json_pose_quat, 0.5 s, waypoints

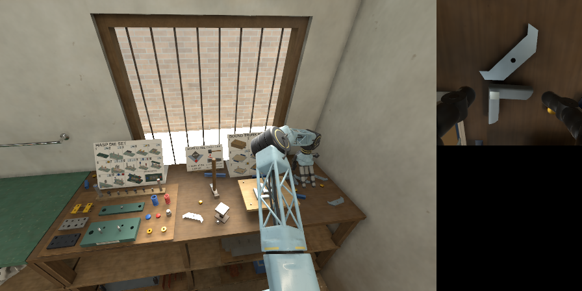R 726 -511 65, 0 0 -100, -99 10 0, 89, tips 0 -58 176, 30 124 158, 0 55 178, -30 122 159. Base. Head -12 33. Camera 27 184 837, 82 -18 -55, -21 -98 0
{"arm": {"position": [0.726, -0.511, 0.065], "rotation": [0.001, 0.670, -0.742, -0.002], "gripper": 0.089, "thumb": [0.000, -0.058, 0.176], "index": [0.030, 0.124, 0.158], "middle": [0.000, 0.055, 0.178], "ring": [-0.030, 0.122, 0.159]}, "base": [0.000, 0.000, 0.000], "head": [-0.212, 0.584]}

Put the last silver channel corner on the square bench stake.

{"arm": {"position": [0.724, -0.504, 0.024], "rotation": [0.001, 0.665, -0.746, -0.002], "thumb": [0.000, -0.057, 0.176], "index": [0.030, 0.125, 0.157], "middle": [0.000, 0.056, 0.178], "ring": [-0.030, 0.126, 0.156]}}
